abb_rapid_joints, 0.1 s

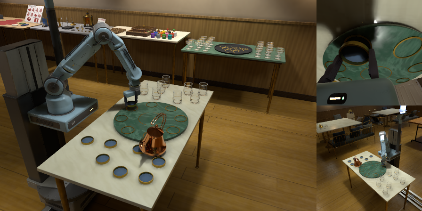R joints -29 41 14 114 -29 31 81, 420 300 61, 1 1 -100, 50 86 1, 66. Torso joints 484. Base. Camera 1137 -1025 827, -34 81 -47, 92 39 0
MoveAbsJ [-29.1,41.3,14.2,114.0,-28.9,30.8,81.2], vmax, fine, tool0;
g_MoveTo 65.9;
Set_torso [484.0];
Set_base [0.0,0.0,0.0];

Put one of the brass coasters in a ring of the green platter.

MoveAbsJ [-29.2,41.9,13.9,113.9,-28.9,30.3,81.3], vmax, fine, tool0;
g_MoveTo 60.0;
Set_base [0.0,-0.2,0.0];
